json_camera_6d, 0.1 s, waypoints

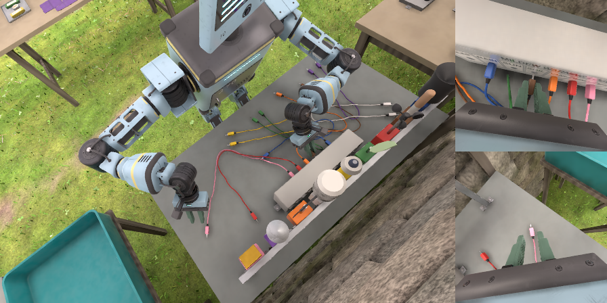R -109 244 834, 13 80 59, -99 5 14, 26. L 346 1 958, 45 68 58, -77 62 -13, 13. Base. Camera 972, -16 -40 -90
{"right": {"position": [-0.109, 0.244, 0.834], "rotation": [-0.083, 0.602, -0.794, -0.988, 0.054, 0.144], "gripper": 0.026}, "left": {"position": [0.346, 0.001, 0.958], "rotation": [0.453, 0.388, -0.803, -0.770, 0.624, -0.132], "gripper": 0.013}, "base": [0.000, 0.000, 0.000]}

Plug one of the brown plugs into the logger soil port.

{"right": {"position": [-0.109, 0.244, 0.834], "rotation": [-0.081, 0.602, -0.794, -0.988, 0.056, 0.143], "gripper": 0.026}, "left": {"position": [0.353, 0.009, 0.953], "rotation": [0.448, 0.389, -0.805, -0.775, 0.617, -0.133], "gripper": 0.000}, "base": [0.000, 0.000, 0.000]}
